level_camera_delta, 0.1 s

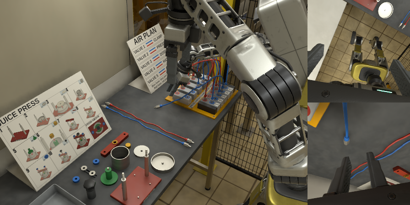R 79 833 1196, -41 91 -8, 30 5 -95, 27. L 64 389 667, 0 100 0, 35 0 93, 110. Base. Camera 952, 0 60 80, 100 0 0

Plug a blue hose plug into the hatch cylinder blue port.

R485519516495532509500 L500500500 B500500500
